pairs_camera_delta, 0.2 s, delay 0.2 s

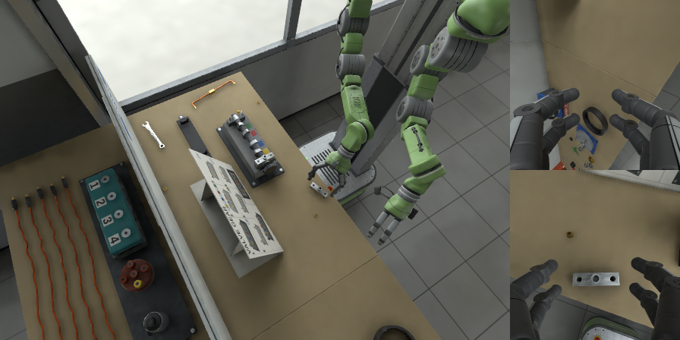R 271 56 1163, -40 76 52, -76 -59 28, 91, tips 18 -54 147, 18 53 147, -18 54 147, -18 -53 147. L 398 208 942, -39 83 40, 57 -12 81, 40, tips 18 28 147, 18 -28 147, -18 -27 147, -18 28 146. Base. Camera 1119, 3 -46 -89

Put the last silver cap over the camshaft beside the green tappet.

R: position x=-12 y=+28 z=+29 rotation rx=-0.4 ry=+0.0 rz=+0.5 grip=+1 thumb thumb_x=+0 thumb_y=+1 thumb_z=+0 index index_x=+0 index_y=+0 index_z=+0 middle middle_x=+0 middle_y=+0 middle_z=+0 ring ring_x=+0 ring_y=+0 ring_z=+0 | L: position x=+0 y=+1 z=+0 grip=+1 thumb thumb_x=+0 thumb_y=+0 thumb_z=+0 index index_x=+0 index_y=+0 index_z=+0 middle middle_x=+0 middle_y=+0 middle_z=+0 ring ring_x=+0 ring_y=+0 ring_z=+0 | base forward=+0 left=+0 turn_left=+0.0
